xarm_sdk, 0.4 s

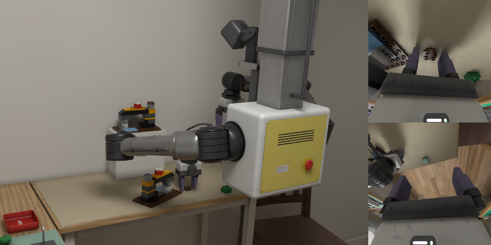R 388 -107 273, 0 0 -100, -14 -99 0, 94. L 404 75 20, 0 0 -100, -17 -99 0, 44. Base. Camera -1098 1057 734, 82 -52 -24, -52 -85 5
right.set_servo_cartesian([388.1, -107.1, 273.1, -179.8, -0.1, -8.3])
right.set_gripper_position(849)
left.set_servo_cartesian([404.0, 75.3, 20.4, 180.0, 0.2, -9.9])
left.set_gripper_position(394)
base.move(0.0, 0.0, 0.0)

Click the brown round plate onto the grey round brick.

right.set_servo_cartesian([388.2, -107.1, 273.3, -179.8, -0.1, -8.3])
left.set_servo_cartesian([403.8, 75.2, 13.5, 180.0, 0.2, -9.8])
base.move(0.0, 0.1, 0.0)
